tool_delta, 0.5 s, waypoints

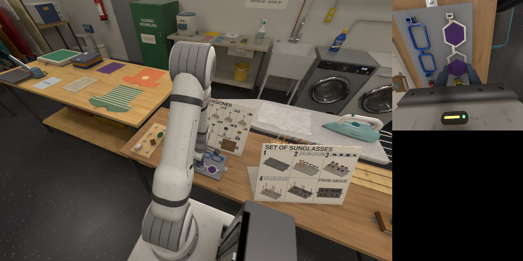R 21 729 463, -1 100 0, -39 0 -92, 42. Base. Head -69 46. Camera 1634, 0 72 69, 100 0 0

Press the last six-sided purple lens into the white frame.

R506499508500501500490 B500500500
